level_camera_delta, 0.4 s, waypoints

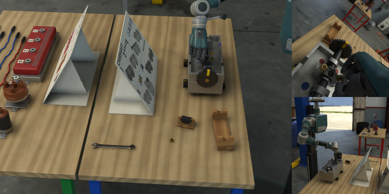R 241 1159 1645, -1 100 0, -5 0 -100, 12, tips 17 28 107, 18 66 107, 7 44 74, -10 40 66, -22 39 60. Base. Camera 1308, 0 64 77, 100 0 0

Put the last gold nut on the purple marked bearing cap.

R477471479500500500501t499500500i500500500m500500500r500500500l500500500 B500500501
